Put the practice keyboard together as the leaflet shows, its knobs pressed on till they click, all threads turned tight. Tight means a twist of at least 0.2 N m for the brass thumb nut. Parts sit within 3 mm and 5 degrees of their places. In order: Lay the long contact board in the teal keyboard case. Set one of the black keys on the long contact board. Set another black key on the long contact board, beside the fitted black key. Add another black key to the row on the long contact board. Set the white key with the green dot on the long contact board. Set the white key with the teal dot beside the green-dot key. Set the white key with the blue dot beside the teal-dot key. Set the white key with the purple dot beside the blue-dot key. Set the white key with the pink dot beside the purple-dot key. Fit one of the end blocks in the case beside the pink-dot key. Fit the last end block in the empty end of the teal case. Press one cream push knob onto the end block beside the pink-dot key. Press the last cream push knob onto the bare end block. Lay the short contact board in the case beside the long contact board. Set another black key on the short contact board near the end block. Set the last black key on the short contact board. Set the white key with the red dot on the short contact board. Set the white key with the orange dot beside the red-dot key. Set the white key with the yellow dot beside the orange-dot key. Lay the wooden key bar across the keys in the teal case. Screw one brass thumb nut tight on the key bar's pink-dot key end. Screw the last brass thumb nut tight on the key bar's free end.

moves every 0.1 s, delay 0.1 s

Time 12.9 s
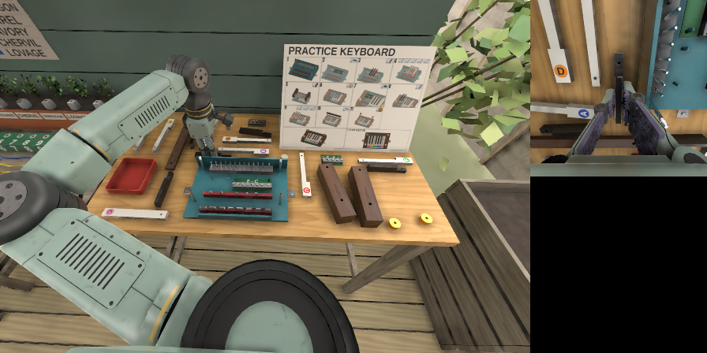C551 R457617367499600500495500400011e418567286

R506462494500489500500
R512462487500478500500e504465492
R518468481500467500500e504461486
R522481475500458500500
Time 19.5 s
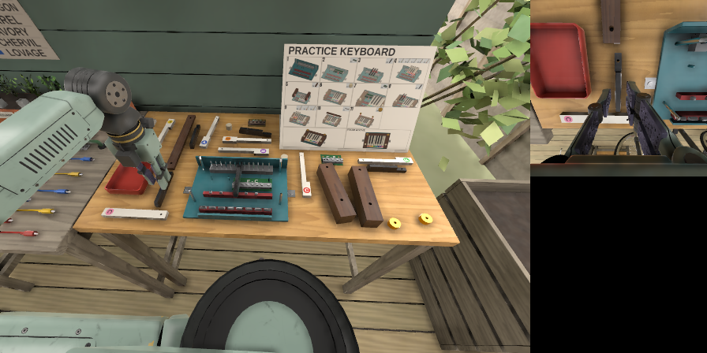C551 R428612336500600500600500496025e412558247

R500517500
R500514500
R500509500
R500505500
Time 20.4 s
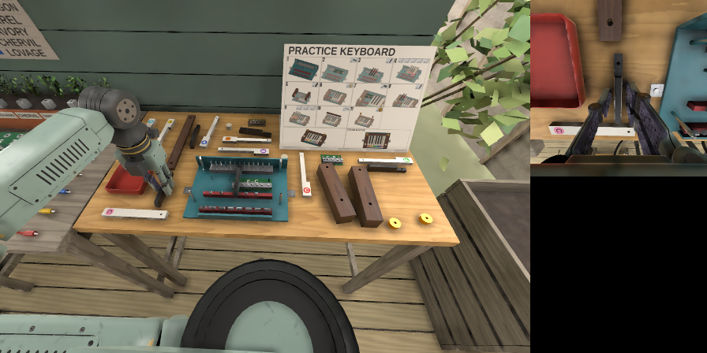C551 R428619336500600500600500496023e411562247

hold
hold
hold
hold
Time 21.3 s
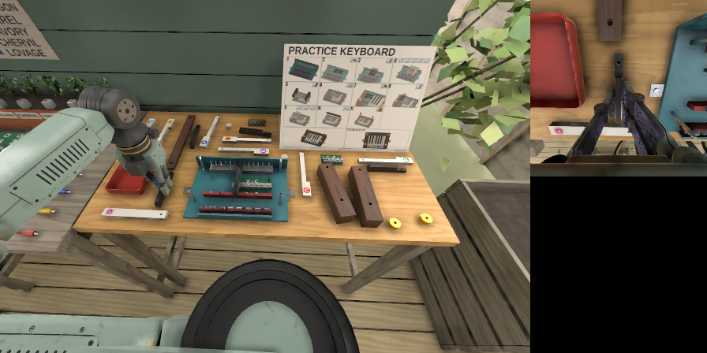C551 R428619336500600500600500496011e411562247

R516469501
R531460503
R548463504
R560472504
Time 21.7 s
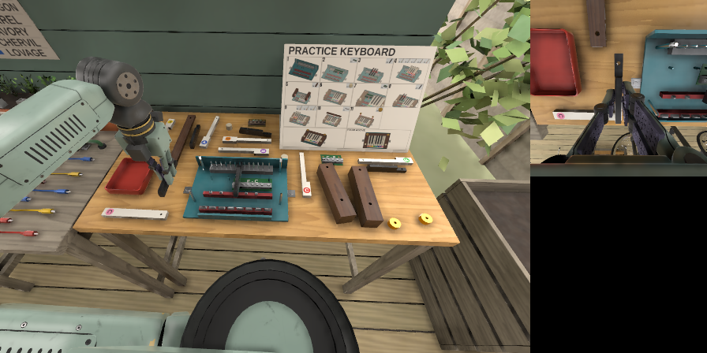C551 R437605337499600501600501497011e412555249

R567484505
R570494505
R568500505
R565502505e511492542
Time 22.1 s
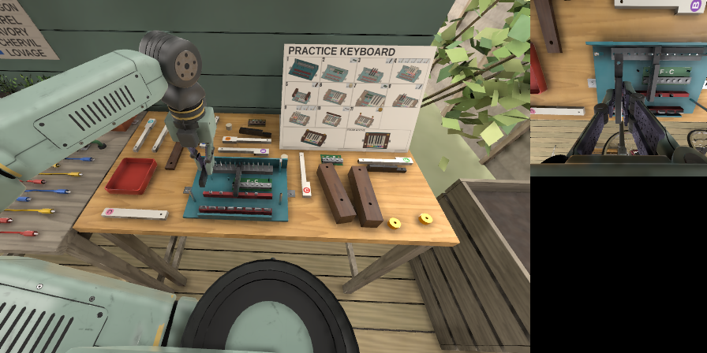C551 R465599339499600500600501496011e416546261

R554507504e507509542
R541514503e505516536
R524517502e502515522
R510515501e500508509
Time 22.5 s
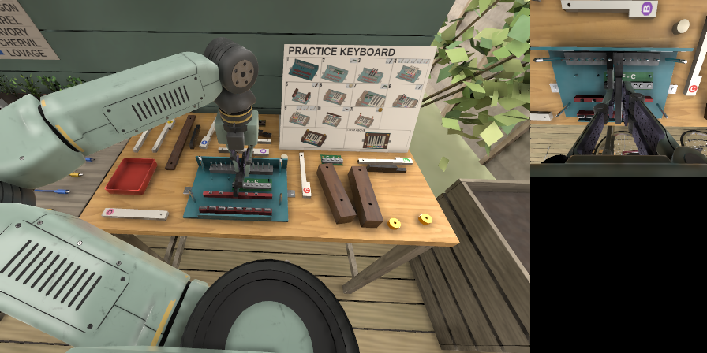C551 R486603340499600500600501496011e420547278

R502509500
hold
hold
R500500500
hold
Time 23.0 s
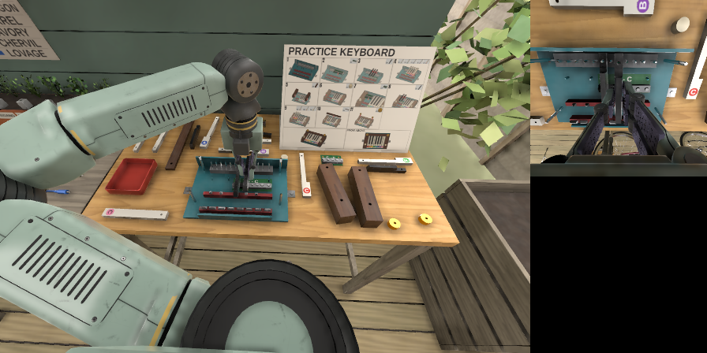C551 R487607340500600500600500496011e420550280

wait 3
R500501500
R500502500
R500504500
R500505500
R500505500
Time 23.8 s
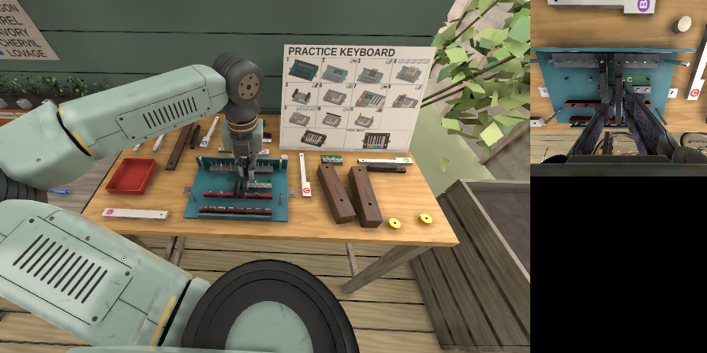C551 R487608340499600500600501496011e420550280

R500505500
R500505500
R500505500
R500505500
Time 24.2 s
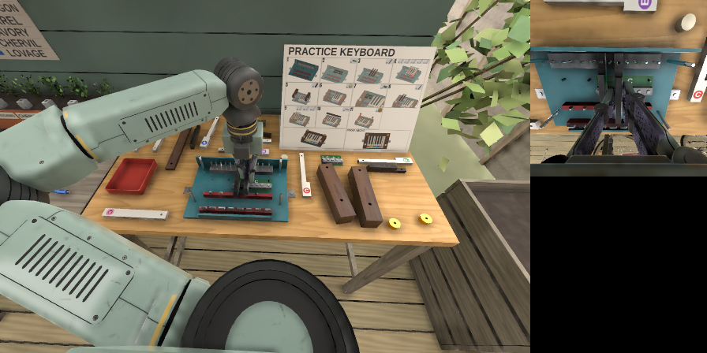C551 R487610340500600500600500496011e419551281

R500505500
R500505500
R500505500
R500505500
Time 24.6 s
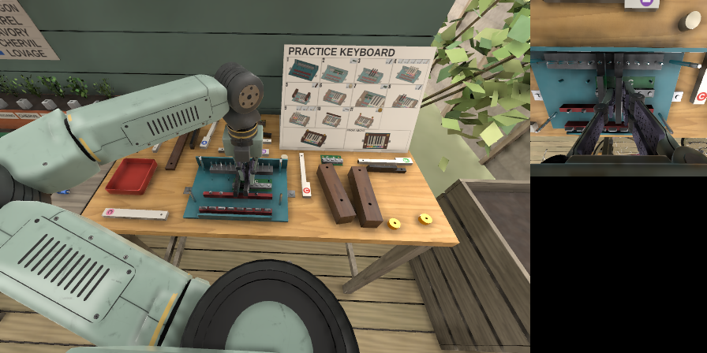C551 R487612340500600500600500497011e419552281

R500503500
hold
hold
R500500500500500500510
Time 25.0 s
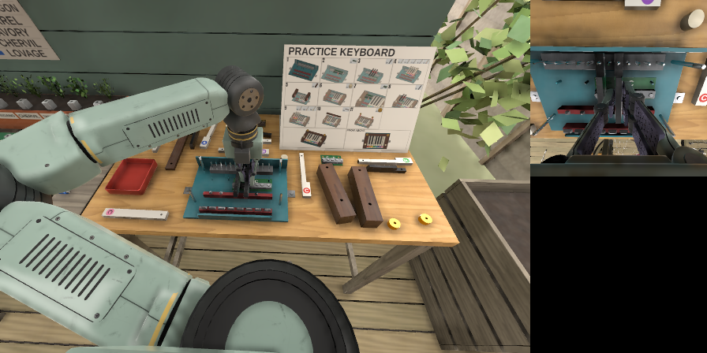C551 R487613340500600500600500497011e419553281

R500501500500500500504
hold
R500500500
hold
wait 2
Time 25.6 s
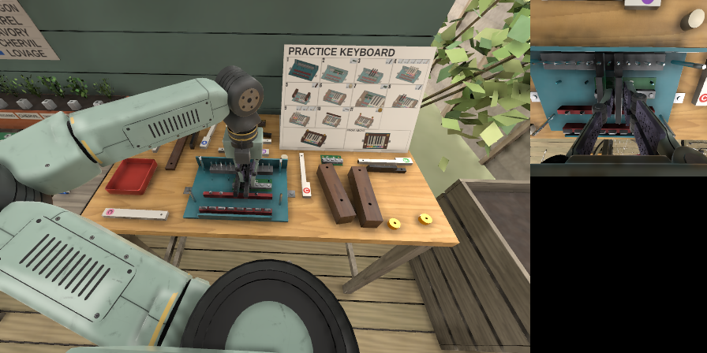C551 R487614340500600500600500497016e419553281

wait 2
R500493500
R500485501500500500509
R497483504
R492487508
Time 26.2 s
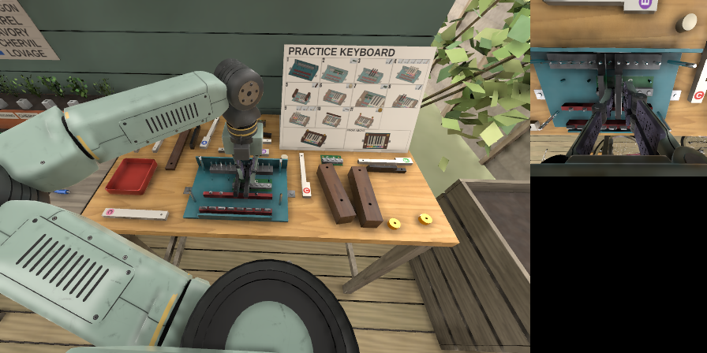C551 R487610341500600500600500496019e419551281

R482493519
R472497530
R463500540500499500500
R456500546
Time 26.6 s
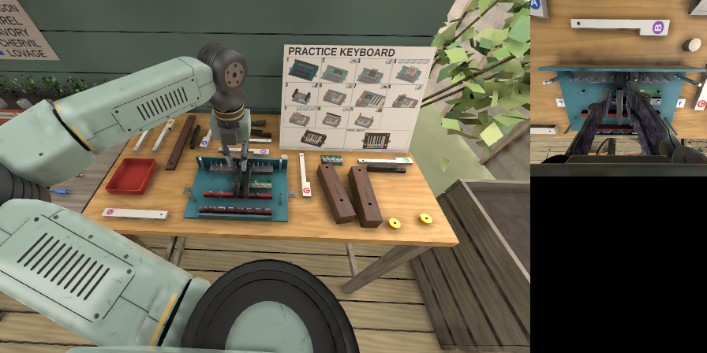C551 R478607350500600500600500497025e419551281

R454500549
R453500549500499501500
R454500549
R453500550501499501500
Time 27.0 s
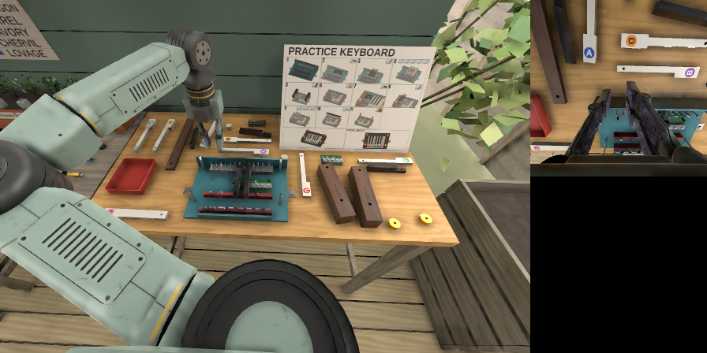C551 R459607370500600499600500498025e421554287

R456501547
R462502540
R473504530
R483507518501499501500
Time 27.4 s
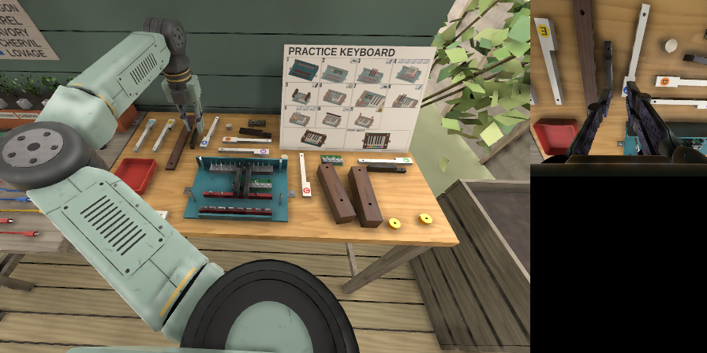C551 R441607388501600499600499499025e427557299

R492506509
hold
hold
hold
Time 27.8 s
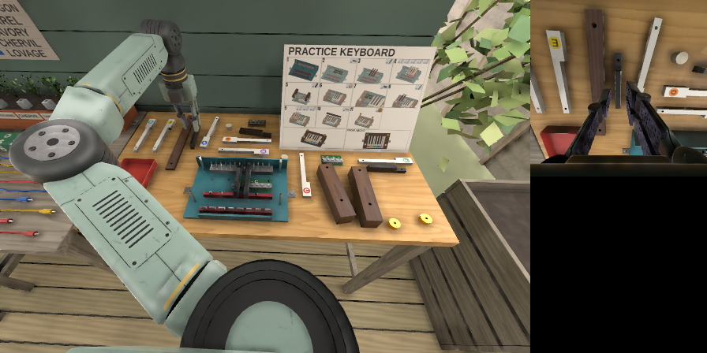C551 R438609392500600499600500500025e429558303

R499505501
R499511501501500500500
R500517501
R500518500
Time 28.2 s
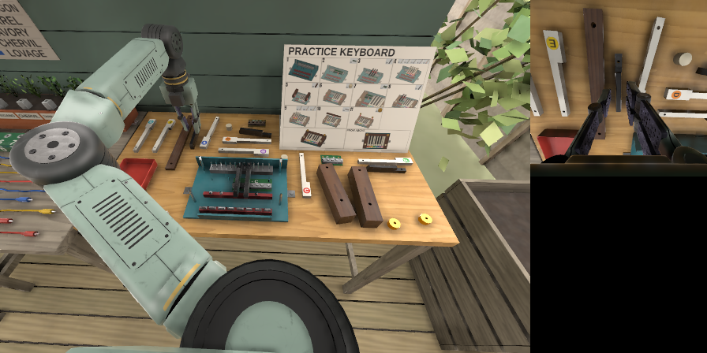C551 R438611392500600500600500500025e429559302

R500518500
R500514500
R500509500
R500504500
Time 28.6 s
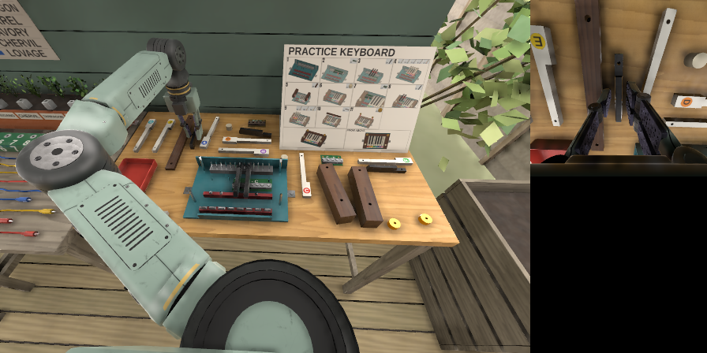C551 R438619392500600500600500500025e428563302

R500502500
hold
R500500500500500500475
hold
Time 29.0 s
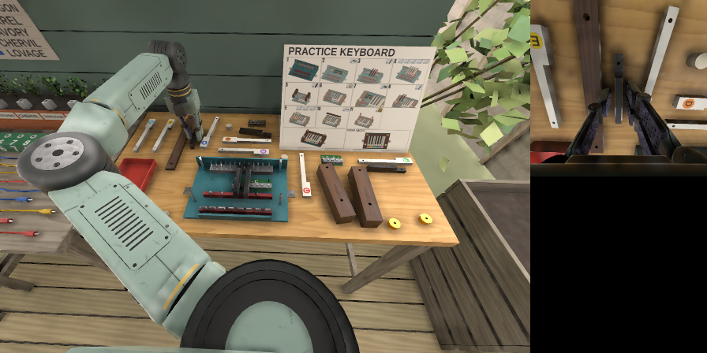C551 R438620392500600500600500500025e428563302

hold
hold
hold
hold
